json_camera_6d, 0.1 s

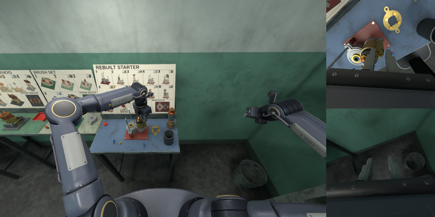R 474 43 651, 15 18 97, 97 18 -18, 33. L -123 66 767, 0 71 70, 78 44 -45, 21. Base. Head 0 45. Camera 749, 0 -71 -71
{"right": {"position": [0.474, 0.043, 0.651], "rotation": [0.209, -0.967, 0.147, 0.967, 0.181, -0.181], "gripper": 0.033}, "left": {"position": [-0.123, 0.066, 0.767], "rotation": [0.626, -0.551, 0.552, 0.780, 0.439, -0.446], "gripper": 0.021}, "base": [0.000, 0.000, 0.000], "head": [0.002, 0.786]}

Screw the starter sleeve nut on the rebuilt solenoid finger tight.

{"right": {"position": [0.474, 0.043, 0.650], "rotation": [0.209, -0.967, 0.147, 0.967, 0.181, -0.180], "gripper": 0.033}, "left": {"position": [-0.123, 0.066, 0.767], "rotation": [0.183, -0.696, 0.694, 0.983, 0.128, -0.132], "gripper": 0.021}, "base": [0.000, 0.000, 0.000], "head": [0.002, 0.786]}
